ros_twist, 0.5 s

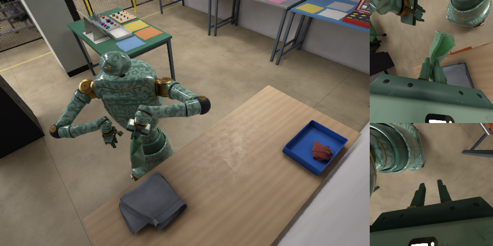R 278 -123 882, 0 -1 -100, 100 4 0, 30. L 391 88 1104, 1 -47 -88, -2 88 -47, 10. Base. Camera 1053 451 1975, -66 -8 -75, -5 100 -6

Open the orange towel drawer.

right_twist: {linear: {x: 0.000, y: -0.001, z: 0.000}, angular: {x: 0.01, y: 0.00, z: 0.00}}
right_gripper: {position: 0.030}
left_twist: {linear: {x: 0.000, y: 0.000, z: 0.000}, angular: {x: 0.00, y: 0.00, z: 0.00}}
left_gripper: {position: 0.005}
cmd_vel: {linear: {x: -0.046, y: -0.075}, angular: {z: -0.220}}
